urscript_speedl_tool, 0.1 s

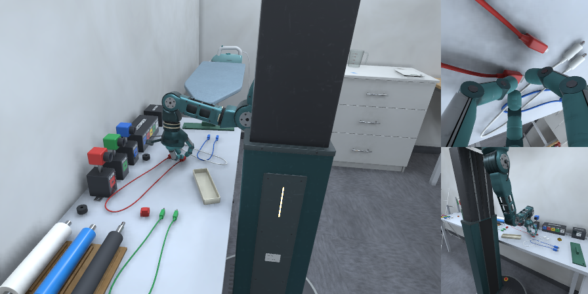R -132 570 1060, 18 87 46, 32 -50 81, 14, tips 0 -5 151, 21 12 153, -15 9 152. Base. Camera 596, 2 45 89, 100 -4 0

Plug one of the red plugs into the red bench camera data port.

speedl(in_tool([-0.007, -0.010, 0.007, 0.00, 0.09, -0.15]), a=5)
rq_move(230)
set_thumb([0.000, 0.000, 0.000])
set_index([0.000, 0.000, 0.000])
set_middle([0.000, 0.000, 0.000])
set_base([0.000, 0.000, 0.00])
